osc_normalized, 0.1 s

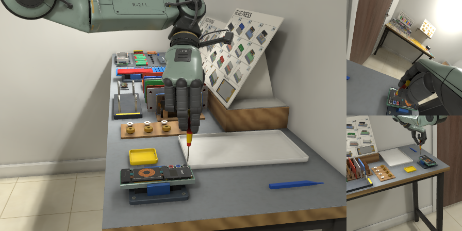R 640 -207 146, -5 -8 -100, -63 -77 9, 1, tips 21 45 148, 31 67 151, 8 62 149, -13 51 69. Base. Camera 245 -787 425, 49 80 -35, 85 -52 0

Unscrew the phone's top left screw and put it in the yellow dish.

[-0.001, -0.001, -0.002, -0.001, 0.003, -0.026, 1.00, 0.000, 0.000, 0.000, 0.000, 0.000, 0.000, 0.000, 0.000, 0.000, 0.000, 0.000, 0.000, 0.000, 0.000, 0.000]
